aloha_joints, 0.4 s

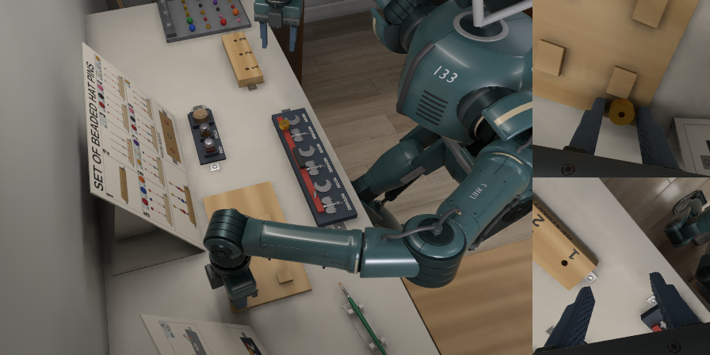R joints 129 74 -110 122 -72 99 -15, 347 -314 132, 1 0 -100, -89 46 -1, 60. L joints 96 35 -100 62 -82 86 35, 593 272 26, 1 0 -100, -15 99 0, 35. Torso joints 248. Base. Camera 612 661 843, -14 -61 -78, -97 25 -3
[1.681, 0.604, -1.746, 1.080, -1.439, 1.509, 0.613, 0.32, 2.260, 1.289, -1.921, 2.137, -1.251, 1.735, -0.256, 0.55, 0.248, 0.000, 0.000, 0.000]

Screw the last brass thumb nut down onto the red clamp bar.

[1.681, 0.602, -1.746, 1.077, -1.438, 1.511, 0.616, 0.19, 2.260, 1.289, -1.921, 2.137, -1.251, 1.735, -0.256, 0.55, 0.248, 0.000, 0.000, 0.000]
